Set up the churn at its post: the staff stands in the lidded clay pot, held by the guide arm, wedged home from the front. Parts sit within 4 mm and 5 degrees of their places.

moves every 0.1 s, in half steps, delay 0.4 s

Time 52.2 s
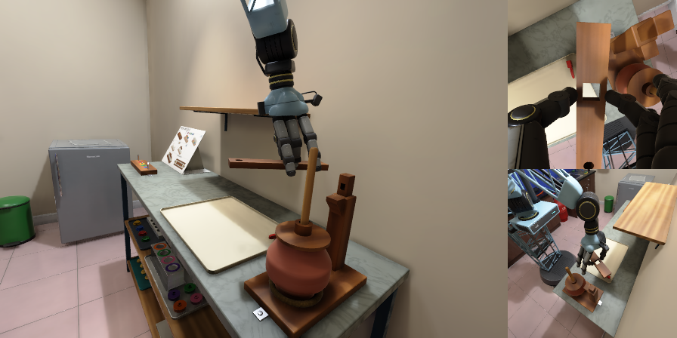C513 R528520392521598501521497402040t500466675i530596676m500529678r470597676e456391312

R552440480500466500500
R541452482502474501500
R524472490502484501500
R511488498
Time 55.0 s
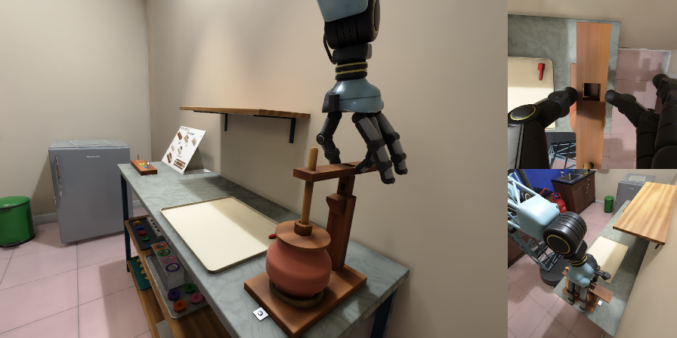C513 R556518372518598509560496420040t500466675i530596676m500529678r470597676e469405290

R500520500
R500526500
R502534501
R502540501
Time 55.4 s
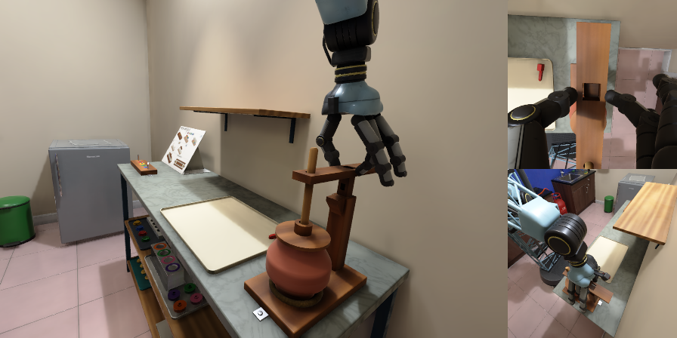C513 R557520372518598509559496419040t500466675i530596676m500529678r470597676e470406290

R502544501t500516495i500499500m500476492
R502540501t500505499m500492498e510512507
R502532501t500499500i500501500m500500501e507508507
R501514503504500498500i500501500m500501500
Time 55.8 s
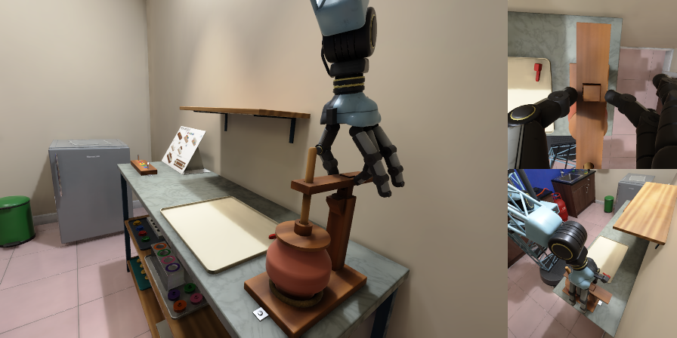C513 R556525372518598509559496420040t500466675i530596676m500529678r470597676e471408290

R499506502t500499500
R498502499502500497500t500499500m500500499
Rt500497500m500501499
Rt500492500i500509495m500508500r500509495
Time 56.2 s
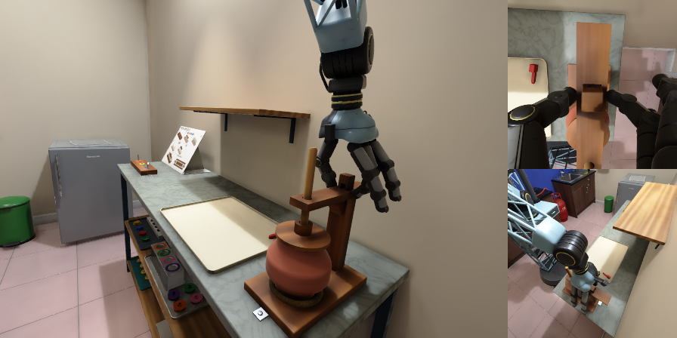C513 R557532372519598509559496419043t500465675i530596676m500531679r470597676e474411291

Rt500490500i500517490m500512500r500516490
Rt500493500i500519488m500509500r500520487
Rt500498500i500516489m500504500r500516489
R500486500i500512492r500512491
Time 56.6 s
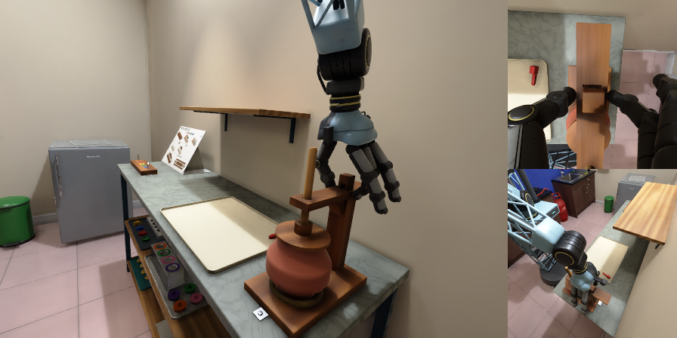C513 R556532372520597510559496420046t500463675i530596676m500532678r470597676e473410291

R500464500i500508494r500508494
R500438500t500503500i500506495m500497500r500505495
R500422500t500506500m500493500
R502424501t500509500m500490500
